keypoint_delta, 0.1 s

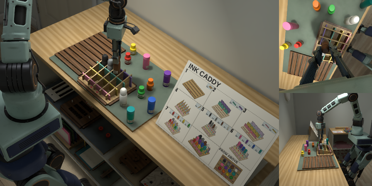R -50 945 1139, 0 100 1, -20 1 -98, 27. Base. Camera 1910, 4 71 70, 100 -5 0

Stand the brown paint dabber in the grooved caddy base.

R500527500495500475505500525 B500500500
